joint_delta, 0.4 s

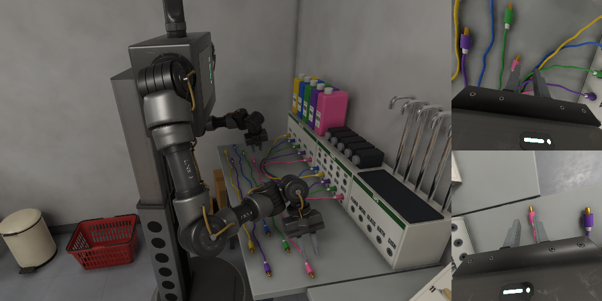R joints 12 29 -44 106 33 -98 88, 456 -310 75, 25 -32 -91, -95 -25 -17, 26. L joints -16 15 -1 123 -32 -108 142, 302 365 77, 6 40 -91, 96 24 17, 26. Torso joints 929. Base. Camera 293 -913 745, -11 88 -46, 99 9 -6

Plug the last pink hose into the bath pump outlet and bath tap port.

R540458479388475456502500 L507504470433482491451500
